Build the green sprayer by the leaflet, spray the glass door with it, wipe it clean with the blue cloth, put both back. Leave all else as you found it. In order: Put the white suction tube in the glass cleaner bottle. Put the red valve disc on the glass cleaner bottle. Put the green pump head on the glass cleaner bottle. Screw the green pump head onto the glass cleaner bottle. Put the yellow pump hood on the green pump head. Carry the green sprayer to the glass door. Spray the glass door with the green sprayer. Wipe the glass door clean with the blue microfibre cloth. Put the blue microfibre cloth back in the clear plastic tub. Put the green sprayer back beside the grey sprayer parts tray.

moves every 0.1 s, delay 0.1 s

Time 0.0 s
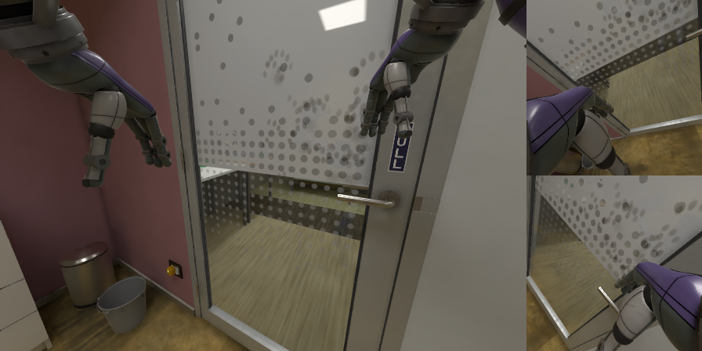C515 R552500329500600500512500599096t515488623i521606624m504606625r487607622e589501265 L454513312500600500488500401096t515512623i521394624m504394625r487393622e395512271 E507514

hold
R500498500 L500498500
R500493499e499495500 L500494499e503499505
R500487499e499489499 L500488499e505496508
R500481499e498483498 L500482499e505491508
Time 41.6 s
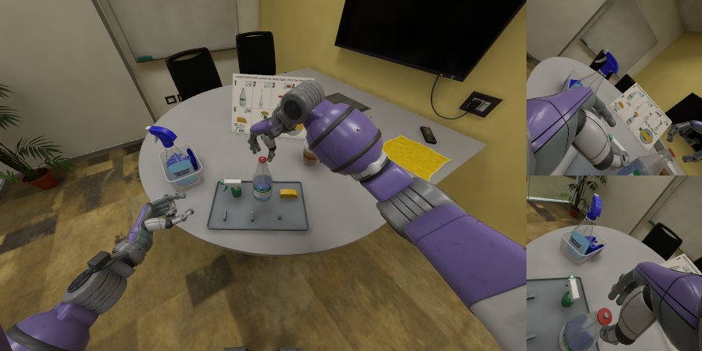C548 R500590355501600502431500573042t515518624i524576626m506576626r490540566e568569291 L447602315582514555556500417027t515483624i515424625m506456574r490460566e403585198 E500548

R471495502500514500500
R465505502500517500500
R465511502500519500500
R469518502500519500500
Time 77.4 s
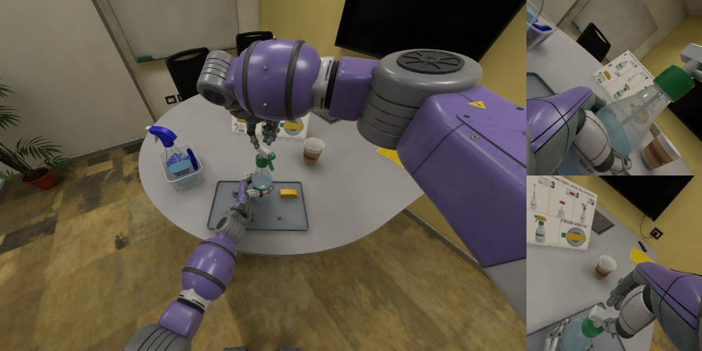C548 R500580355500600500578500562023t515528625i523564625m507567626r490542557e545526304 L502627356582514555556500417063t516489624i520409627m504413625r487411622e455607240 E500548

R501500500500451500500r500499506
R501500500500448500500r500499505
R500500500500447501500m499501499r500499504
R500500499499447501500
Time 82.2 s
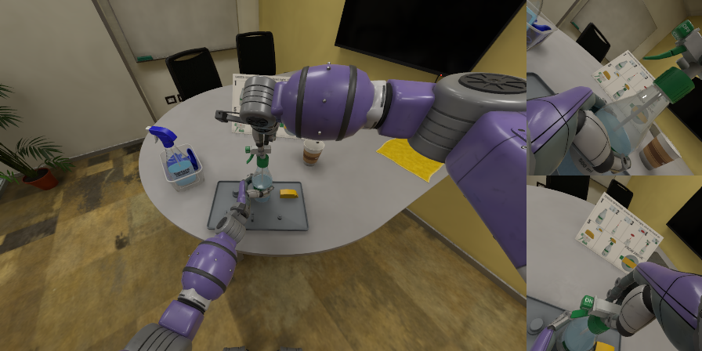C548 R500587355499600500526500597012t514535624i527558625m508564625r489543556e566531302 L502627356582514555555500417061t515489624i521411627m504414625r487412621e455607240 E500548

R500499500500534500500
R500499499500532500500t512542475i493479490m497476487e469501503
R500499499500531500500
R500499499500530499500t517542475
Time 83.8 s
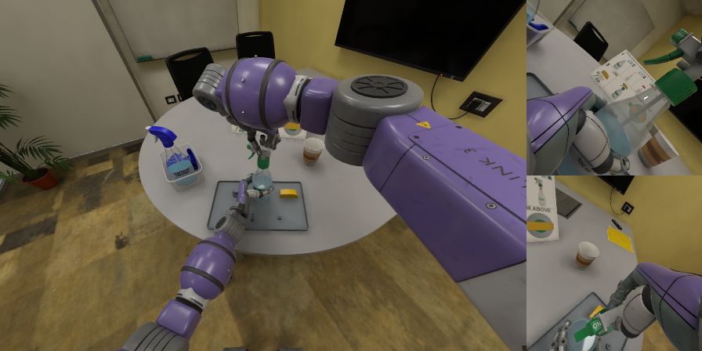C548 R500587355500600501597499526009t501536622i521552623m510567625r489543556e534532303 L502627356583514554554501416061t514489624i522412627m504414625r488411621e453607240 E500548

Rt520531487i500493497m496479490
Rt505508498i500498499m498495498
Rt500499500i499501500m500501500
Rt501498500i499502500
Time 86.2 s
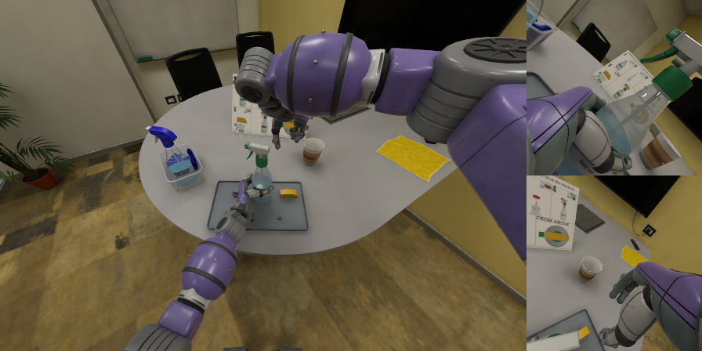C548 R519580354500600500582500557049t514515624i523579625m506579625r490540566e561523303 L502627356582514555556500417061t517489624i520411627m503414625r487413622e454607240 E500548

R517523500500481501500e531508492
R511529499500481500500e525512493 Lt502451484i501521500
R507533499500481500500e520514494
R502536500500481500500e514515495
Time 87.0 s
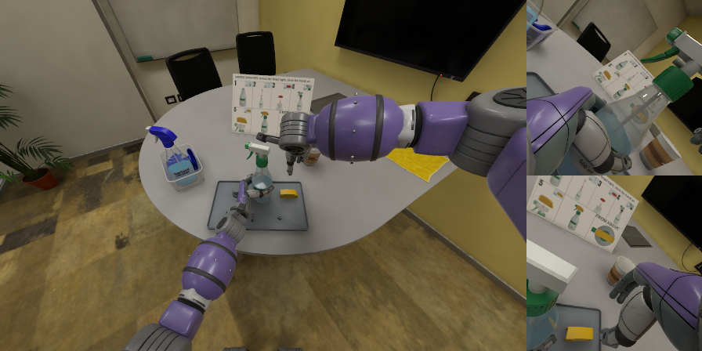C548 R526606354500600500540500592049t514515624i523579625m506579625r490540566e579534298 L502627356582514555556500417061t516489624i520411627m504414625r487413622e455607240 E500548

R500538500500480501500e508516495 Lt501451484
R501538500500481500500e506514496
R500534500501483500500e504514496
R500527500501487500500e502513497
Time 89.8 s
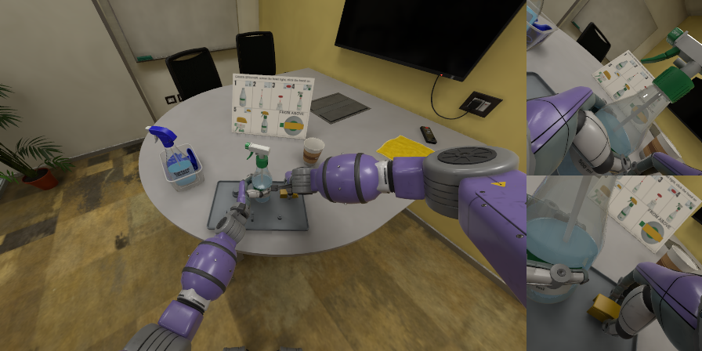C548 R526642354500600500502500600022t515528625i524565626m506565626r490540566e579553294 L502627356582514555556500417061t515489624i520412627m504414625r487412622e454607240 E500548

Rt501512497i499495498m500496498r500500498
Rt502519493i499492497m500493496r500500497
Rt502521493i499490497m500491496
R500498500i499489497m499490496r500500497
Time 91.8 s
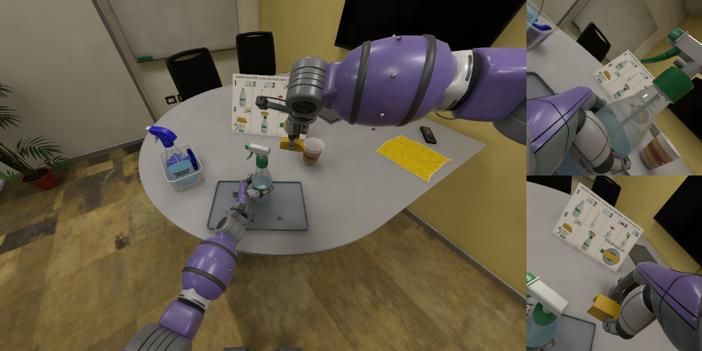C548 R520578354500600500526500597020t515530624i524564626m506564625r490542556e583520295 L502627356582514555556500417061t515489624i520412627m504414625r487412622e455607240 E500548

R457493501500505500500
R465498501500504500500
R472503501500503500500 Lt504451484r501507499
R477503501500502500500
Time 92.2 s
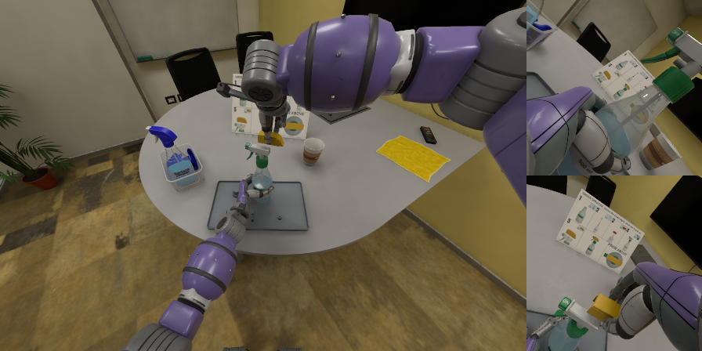C548 R504575355500600500533500594020t515530624i524564626m506564625r490542556e567517301 L502627356582514555556500417061t515489624i520411627m504414625r487412622e455607240 E500548

R486503500
R495501500
hold
hold
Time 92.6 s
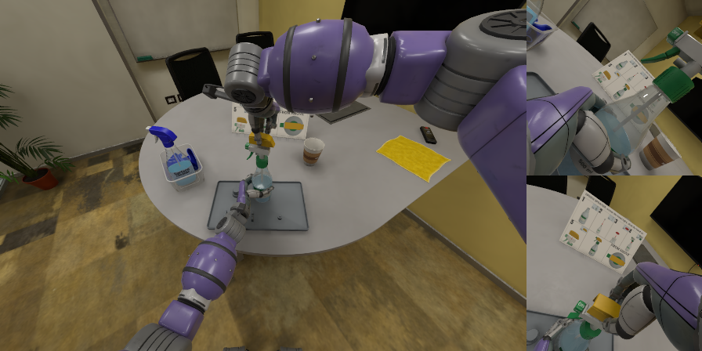C548 R499576355500600500534500594020t515530624i524564626m506564625r490542556e560518302 L502627356582514555556500417061t515489624i520411627m504414625r487412621e455607240 E500548

R501503500501500500500
R501506500501500501500
R502509500501500501500
R501509500
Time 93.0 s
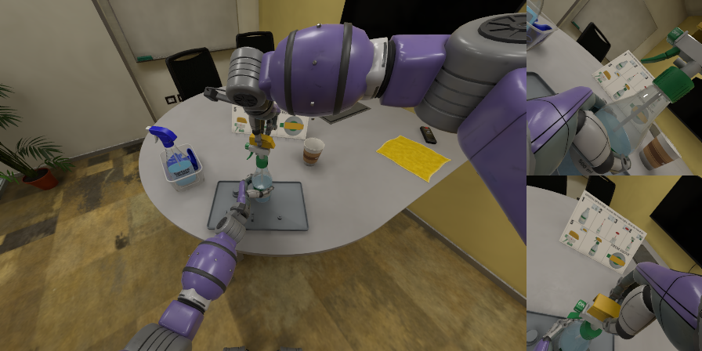C548 R499578355500600501534500594020t515530624i524564626m506564625r490542556e561519302 L502627356582514555556500417061t515489624i521411627m504414625r487412621e455607240 E500548

R500509499i498488497r500501499
R500509499
R500509500
R500509500e500501500
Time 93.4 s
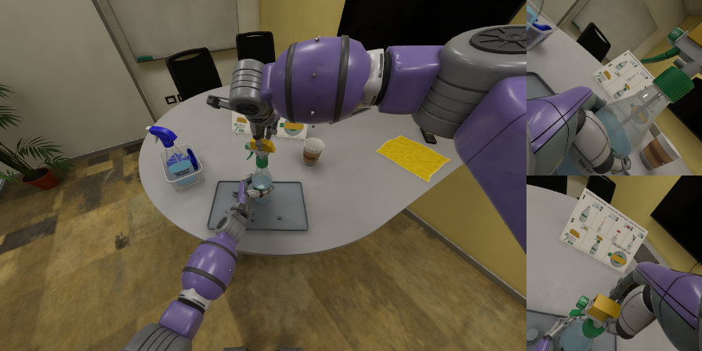C548 R500581355499600501534499594020t515530624i524564626m506564625r490543555e561521302 L502627356582514555556500417061t515489624i521411627m504414625r487412621e455607240 E500548

R500509500
R500509500
hold
R500502500
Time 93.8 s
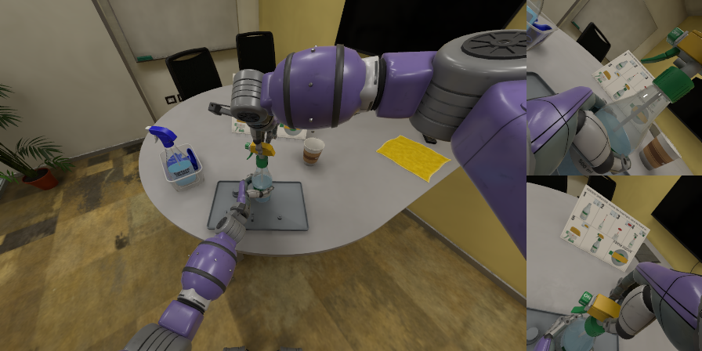C548 R500585355499600501534499594020t515530624i524564626m506564625r490543555e561522303 L502627356582514555556500417061t515489624i521411627m504414625r487412621e455607240 E500548

hold
hold
R500503500t504531487i497483493m500485494r500500501
R500505500t506543477i496476489m499479490
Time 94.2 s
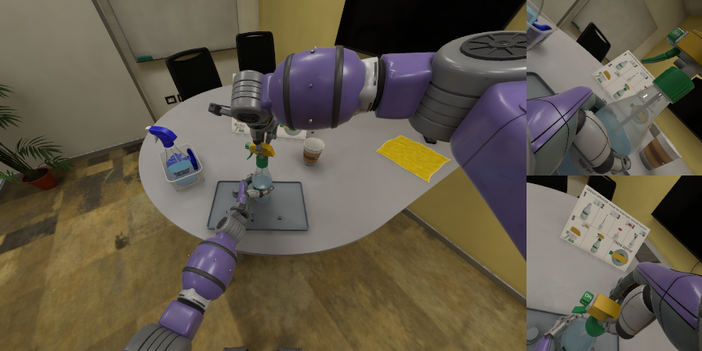C548 R500585355499600501534499594019t515530624i524564626m506564625r490543555e561522303 L502627356582514555556500417061t515489624i521411627m504414625r487412621e455607240 E500548

R500507500t506544477i497476489
R501509500
R502511500m502479490
R501513500t506544476r500500499
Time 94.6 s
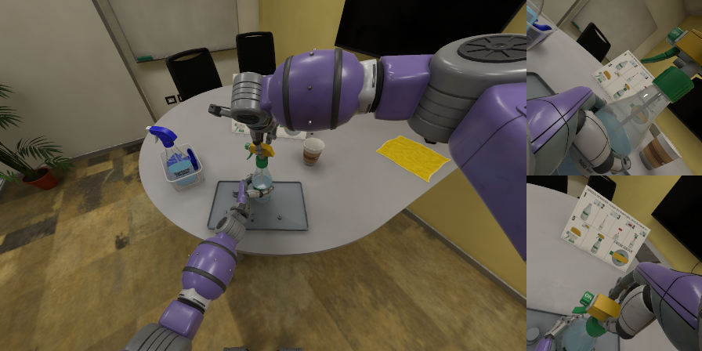C548 R499585355499600502534499594018t515530624i526562625m504563625r490543556e560523303 L502627356582514555556500417061t515489624i521411627m504414625r487412621e455607241 E500548

R500515500i494479491
R500516500
R500516500
hold
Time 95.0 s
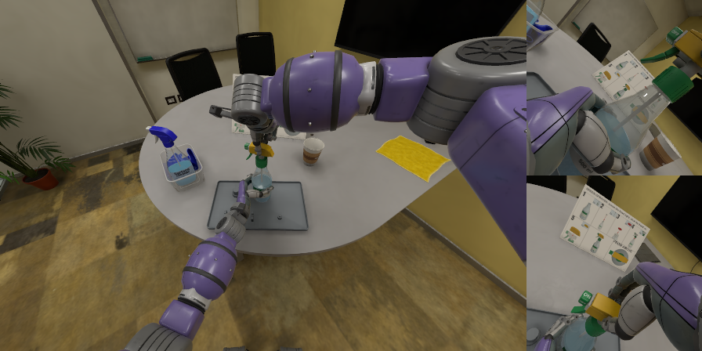C548 R500586356499600502535499594018t517529624i526562625m511562624r490543555e561523303 L502627357582514555556500417061t515489624i520411627m504414625r487412621e455607241 E500548

hold
R500511500t503539482i495482493m494484493
R500507500t502532487i496486495m494487495
R500503501t501524492i497490497m496491497
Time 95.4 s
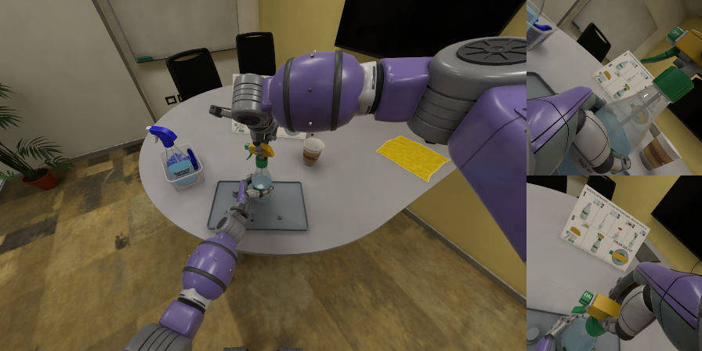C548 R499586355499600502534499594018t516529624i524562625m508563624r490543555e561523303 L502627356582514555556500417061t515489624i520411627m504414625r487412621e455607241 E500548

R501500500t502520494i499491497m499492497
R501499500t502517496i499492498m500493498
R501497500t501515496i499493498m500494498
R500496500t501514496i499494498
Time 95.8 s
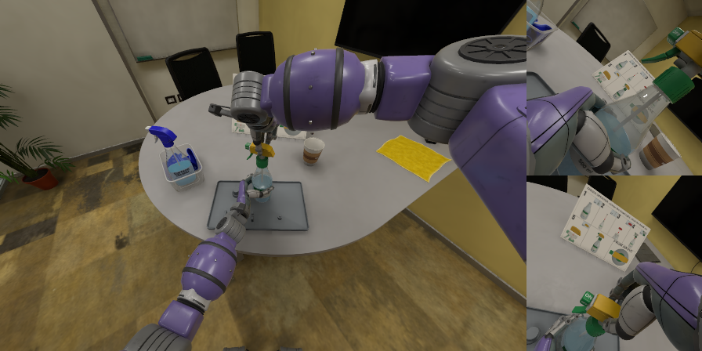C548 R500585355499600501534499594020t515529624i524563625m506563625r490543555e561523303 L502627356582514555556500417061t515489624i521411627m504414625r487412621e454607240 E500548

R500495500t501513497i499494498m500494498
R499495500t501512497
Rt501511497
R500497500m499495497
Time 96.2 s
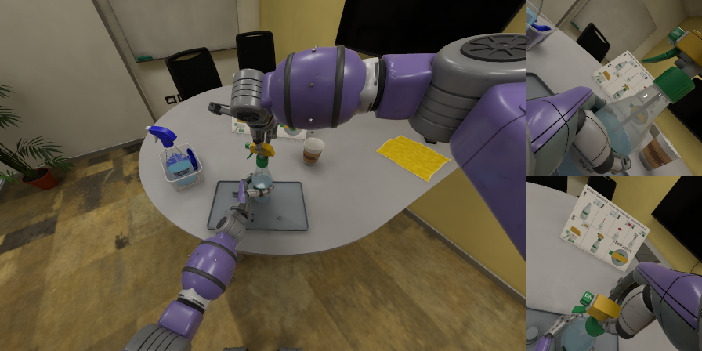C548 R500584355499600501534499594021t515529625i524564625m507564626r490543555e561523303 L502627356582514555556500417061t515489624i521411627m504414625r488412621e454607240 E500548

Ri499494498
Rt500508498i499496499m500496498
Rt500503500i500499500m500498500
Rt500499500i500501500m501500501
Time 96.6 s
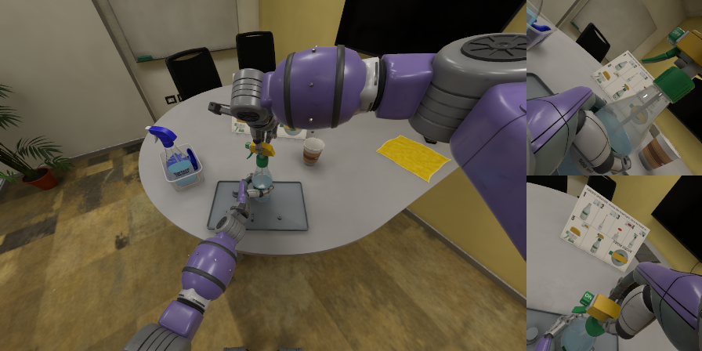C548 R500584355499600501534499594021t515528625i524564626m506565625r490543555e561523303 L502627356582514555556500417061t515489624i521411627m504414625r488412621e454607240 E500548

Rt500499500i500501500m500501500
Rt500498500i500502500m500502500
Rt500498500i500502500m500503500
Rt500495500i500505500m500505500r500499502
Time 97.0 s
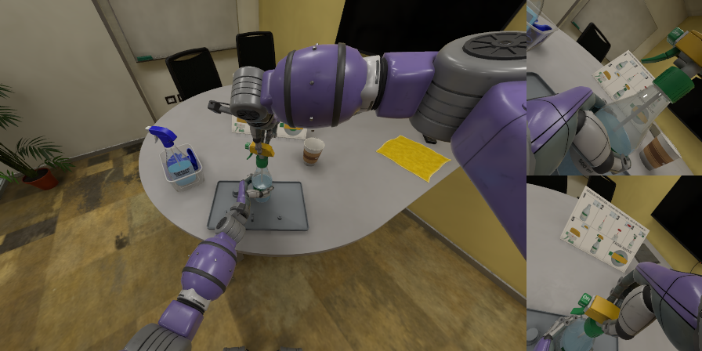C548 R500583355499600501534499594025t515526625i524566626m507566626r490543555e561522303 L502627356582514555556500417061t515489624i521411627m504414625r488412621e454607240 E500548

Rt500491500i500510500m500510500r500499505
Rt500487499i500514499m500514499r500499505
Rt500487499i500513499m500513499r500499505
Ri500508500r500499505
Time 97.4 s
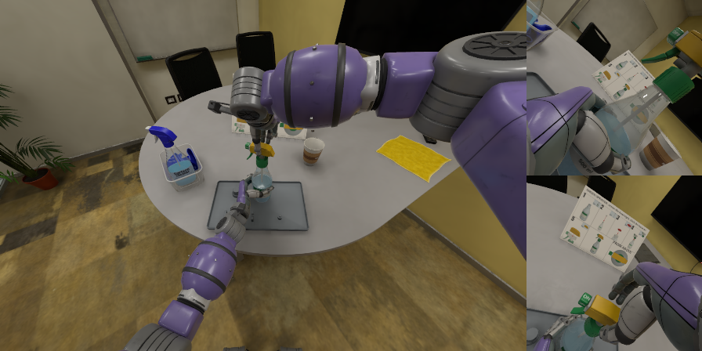C548 R500584355499600501534499594049t515515625i524579625m507579626r490542560e561522303 L502627356582514555556500417061t515489624i521411627m504414625r488412621e454607240 E500548

Rt500496500r500499505
Rr500499503
hold
R500499500
R500490500e500491499
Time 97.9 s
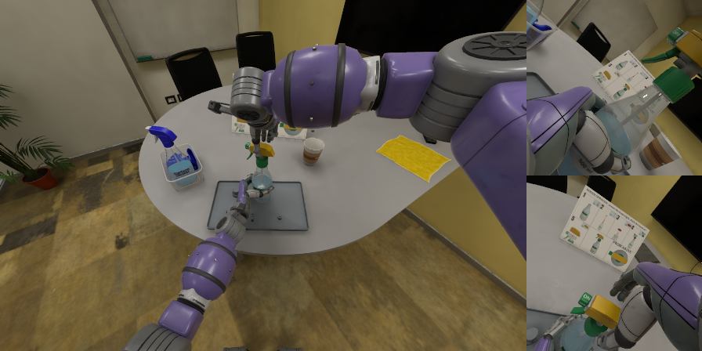C548 R500584355499600501534499594060t515509624i524584626m507584625r490540566e561522303 L502627356582514555556500417061t515489624i521411627m504414625r488412621e454607240 E500548

R500480500
R503475500500499502500
R507477500500499504500
R511481500501497509500
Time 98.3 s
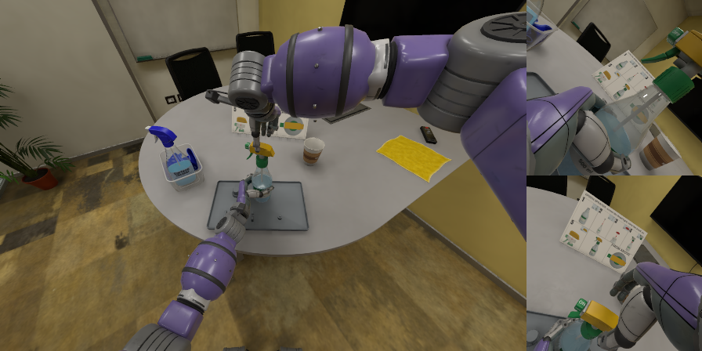C548 R500577355498600501534500594060t515509624i524584626m507585625r490540566e562518302 L502627356582514555556500417061t515489624i521411627m504414625r488412621e454607240 E500548

R514485500501496514500
R518487500501495518500
R520489500501495519500 L500498500
R521489500501495519500e545509480 L500491500
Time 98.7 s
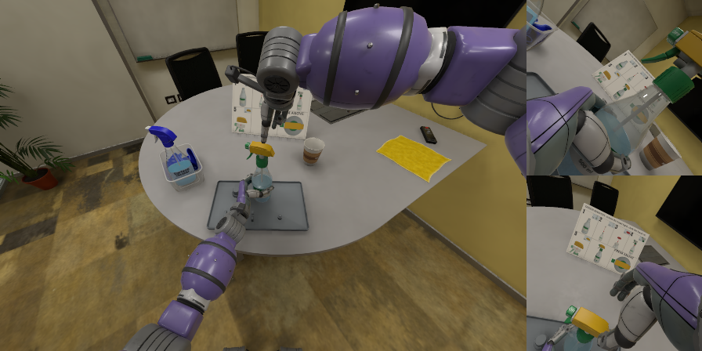C548 R505570355481598502529504596060t515509624i524584626m507585625r490540566e576518298 L502627356582514555556500417061t515489624i521411627m504414625r488412621e454607240 E500548

R521489500501495519500e542509478 L500482501
R521488500501494520500 L500476501t505451484m501521495r500508500
R520490499501494520500 L500475499
R521490500501494520500 L500476498500502500500
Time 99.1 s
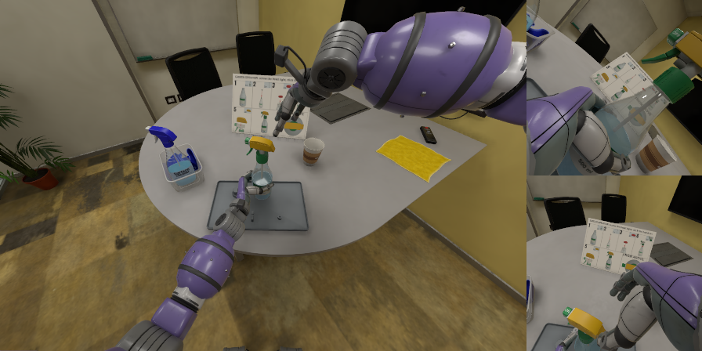C548 R512565355455589501520508598060t515509624i524584626m507585625r490540566e593523289 L502622356582514555556500417061t515489624i520411627m504414625r487412621e450607241 E500548

R519489499501495519500 L500477498500504500500e469494512
R518489499501495519500 L500476496500509500500e457488519
R515489498501495519500 L501474494501514500500e448481526
R512489498501495520500 L500472492501517500500e443473531
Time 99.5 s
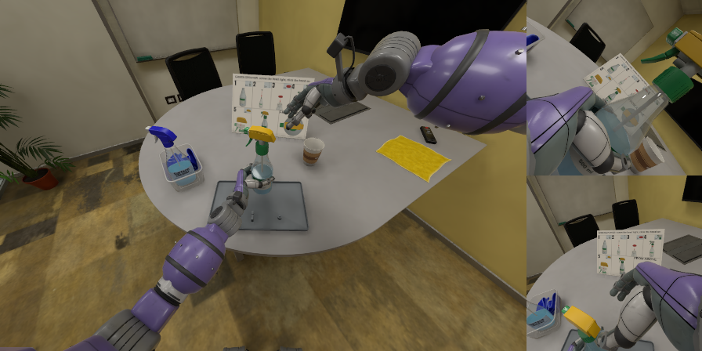C548 R519560355433574498509511599060t515509624i524584626m507585625r490540566e605529280 L502612355585514550551500414061t516489624i520411627m504414625r487412621e437605245 E500548

R510488497501494520500 L500471491500519500500
R507487496501494519500 L501469491500520500500
R505486495501495519500 L501468491500520500500
R502486494501495520500 L501468491500520500500
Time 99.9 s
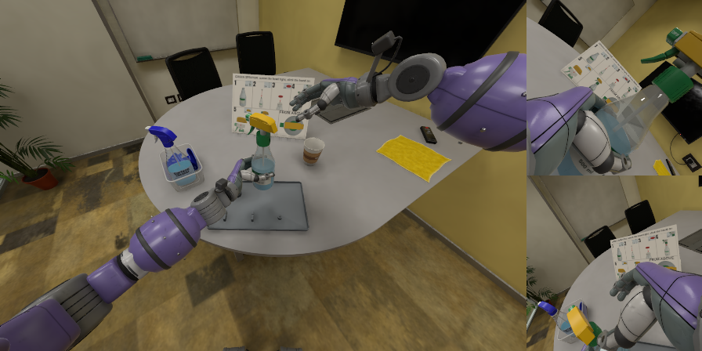C548 R523554353416553493498510599060t515509624i524584626m507585625r490540566e610534273 L504601350595514527528500404061t516489624i520411627m504414625r487413621e416592258 E500548

R499486493501495520500 L500469491500520500500
R496486492501494519500 L501469492500520500500
R494485492501494519500 L501468492500520500500
R494485492501494519500 L501466492501520500500
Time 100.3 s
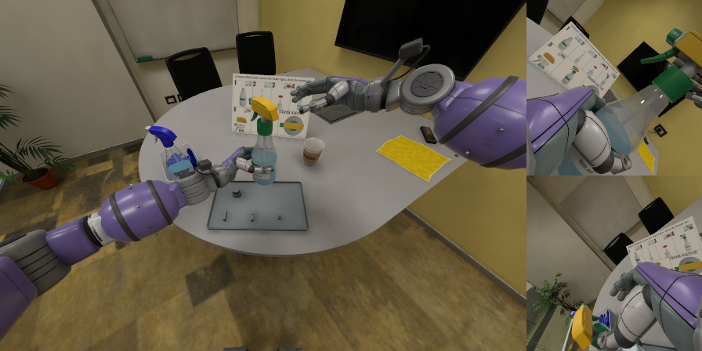C548 R522547350405529488489506599060t515509624i524584626m507585625r490540566e612543270 L504589345599513500501499400061t516489624i520411627m504414625r487413621e404573270 E500548

R494486492501495518500 L501468492501520500500
R495488493501496515500 L502469492501519500500
R496491495501497512500 L503470492500519501500
R498495497 L503476494500515501500
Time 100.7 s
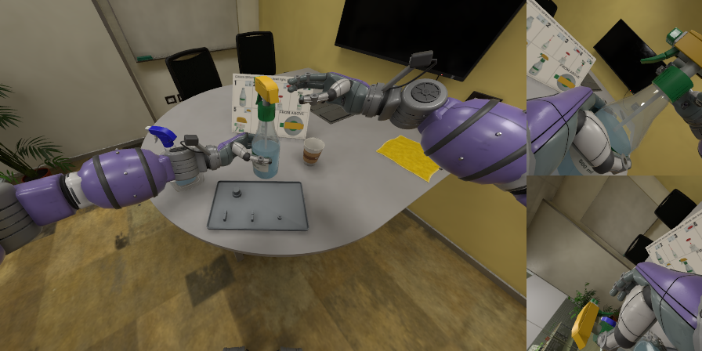C548 R520540347402505481481501598060t515509624i524584626m507585625r490540566e609553269 L505576341596513474473500404061t516489624i520411627m504414625r487413621e401555280 E500548

L502482496500511500500
L501490497501506500500
hold
hold
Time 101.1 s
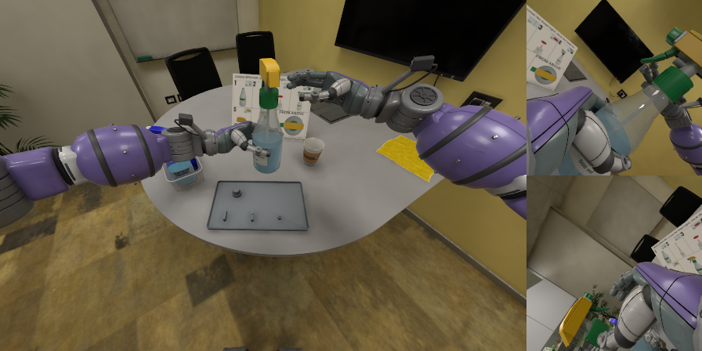C548 R519539346402500480480499598060t515509624i524584626m507585625r490540566e608555269 L506569338590513458458500409061t516489624i520411627m504414625r487413621e402547284 E500548

hold
B500501501
L500499500 B499503504
B497507509
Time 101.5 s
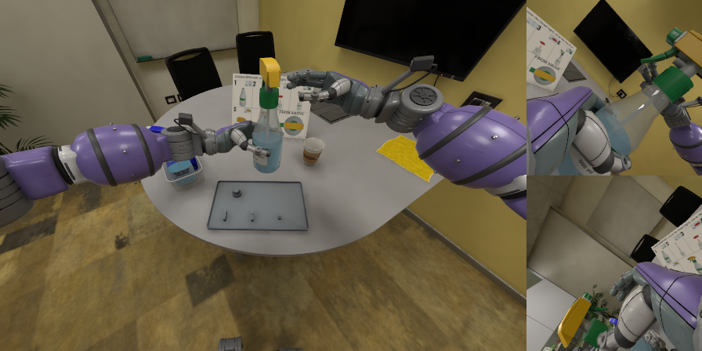C548 R519539346402500480480500598060t515509624i524584626m507585625r490540566e608555269 L506569338590513458458500409061t516489624i520411627m504414625r487413621e402547284 E500548

B496510515
Lt503451484 B494514520
B493517525
B492521530
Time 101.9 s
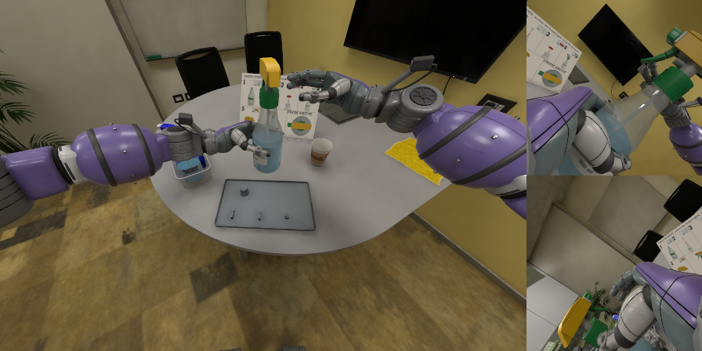C548 R519539346402500480480500598060t515509624i524584626m507585625r490540566e608555269 L506569338590513458458500409061t516489624i520411627m504414625r487413621e402547284 E500548

B490524534
B489527538
B488529541
B487531545
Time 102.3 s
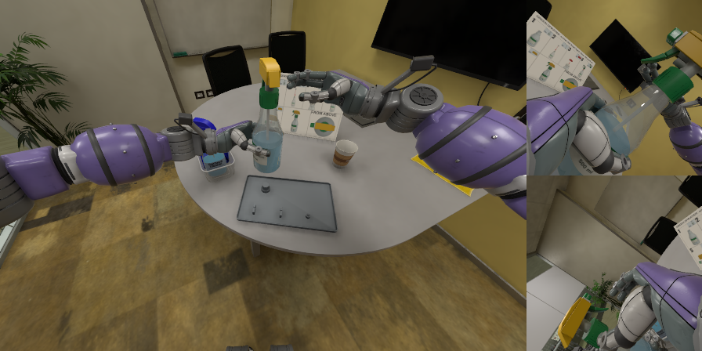C548 R519539346402500480480500598060t515509624i524584626m507585625r490540566e608555269 L506569338590513458458500409061t516489624i520411627m504414625r487412621e402547284 E500548

B485533549
B485535551
B484538554
B483538555
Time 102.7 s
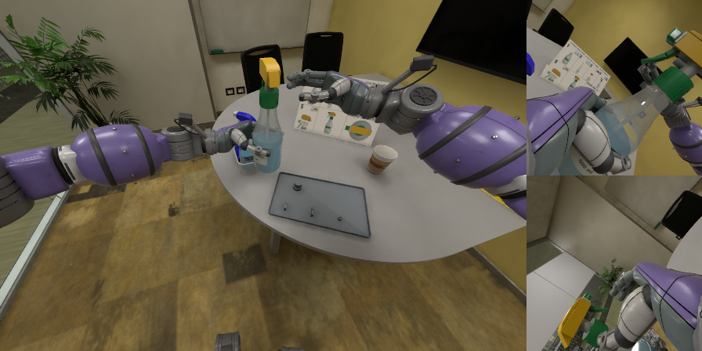C548 R519539346402500480480500598060t515509624i524584626m507585625r490540566e608555269 L506569338590513458458500409061t516489624i520411627m504414625r487412621e402547284 E500548

B482539557
B482540559
B482541560
B483540559
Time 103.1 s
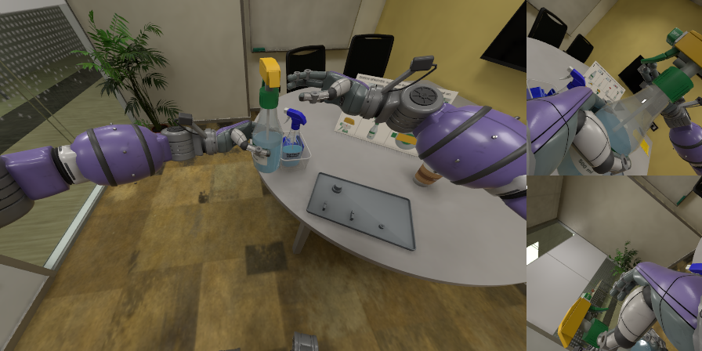C548 R519539346402500480480500598060t515509624i524584626m507585625r490540566e608555269 L506569338590513458458500409061t516489624i520411627m504414625r487412621e402547284 E500548

B483540558
B482540558
B482539557
R499499499 B483538555
